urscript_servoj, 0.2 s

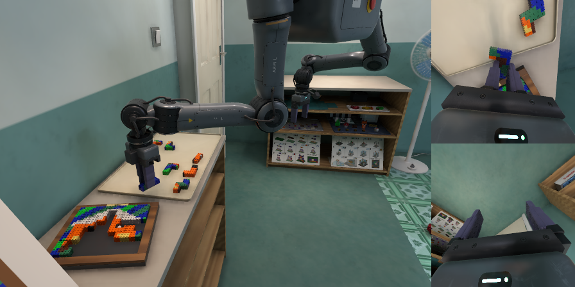R joints -18 43 0 107 -82 -50 96, 267 -379 29, 0 0 -100, 0 100 0, 94. L joints -4 -8 58 108 -8 -99 44, 236 523 61, 0 0 -100, -100 -8 0, 19. Torso joints 502. Base. Camera -403 839 481, 67 -62 -40, -69 -72 -2
servoj([-0.3079, 0.7435, -0.0050, 1.8687, -1.4355, -0.8643, 1.6720]) # right
rq_move(0) # right
servoj([-0.0617, -0.1480, 1.0054, 1.8839, -0.1338, -1.7298, 0.7738]) # left
rq_move(203) # left
set_torso([0.502])
set_base([0.000, 0.000, 0.0000])

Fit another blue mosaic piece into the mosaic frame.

servoj([-0.3059, 0.7423, -0.0071, 1.8683, -1.4366, -0.8658, 1.6738]) # right
servoj([0.0096, -0.0937, 1.2002, 1.8143, -0.2335, -1.7389, 0.4644]) # left
rq_move(229) # left
set_base([0.000, 0.000, 0.0001])
